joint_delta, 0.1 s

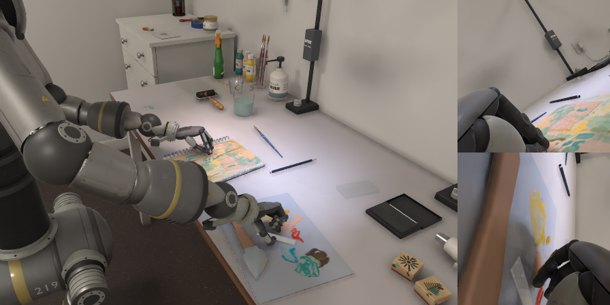R joints 32 60 -52 68 35 -7 -16, 582 -509 6, 39 -51 -77, 79 61 0, 12, tips 14 22 91, 14 57 92, 5 37 61, -8 34 55, -18 34 48. L joints 23 -2 -34 69 26 -5 -8, 595 -112 22, 46 -46 -76, -72 30 -62, 0, tips 11 -36 104, 17 -41 105, 3 -41 106, -11 -40 102, -23 -40 92. Torso joints 259. Camera 187 -993 598, 41 75 -51, 88 -47 1

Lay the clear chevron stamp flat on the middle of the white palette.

R503500497499501500500499t500501500i500500500m500500501r500500500l501499503 L504502496490505502503501t503495498i500507497m501503498r500501500l500500500
